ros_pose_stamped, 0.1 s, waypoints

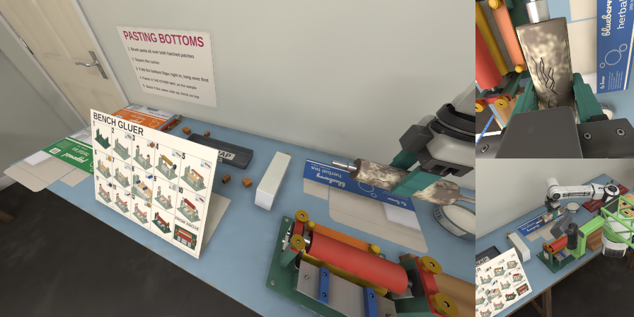R 831 -16 219, 0 0 -100, 100 -4 0, 49. Base. Head 21 45. Camera 518 225 484, 66 26 -71, 36 -93 0
pose: {position: {x: 0.8312, y: -0.0161, z: 0.2194}, orientation: {x: 0.721, y: 0.693, z: 0.001, w: 0.001}}
gripper: {position: 0.0492}
base: {forward: 0.0000, left: 0.0000, turn_left: 0.000}
head: {pan: 0.372, tilt: 0.784}

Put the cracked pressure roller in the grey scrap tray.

pose: {position: {x: 0.8313, y: -0.0160, z: 0.2204}, orientation: {x: 0.720, y: 0.694, z: 0.000, w: -0.001}}
gripper: {position: 0.0393}
base: {forward: 0.0631, left: 0.0769, turn_left: 0.000}
head: {pan: 0.366, tilt: 0.784}
